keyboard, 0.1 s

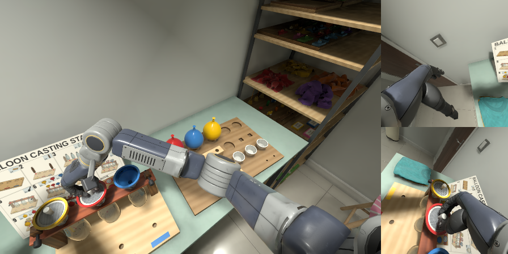R -312 503 231, 1 100 0, -98 1 -21, 12, tips 15 31 124, 24 57 125, 6 59 125, -10 43 56, -22 42 51. L -691 302 -45, 1 100 0, 87 -1 -49, 96, tips 15 12 123, 21 -106 124, 4 -106 125, -13 -107 122, -28 -104 102. Base. Camera 1547, 0 70 71, 100 0 0

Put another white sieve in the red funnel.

R> z18 thumb 0 -7 0 index 0 11 0 middle 0 9 0 ring 0 -1 2 little 0 0 2
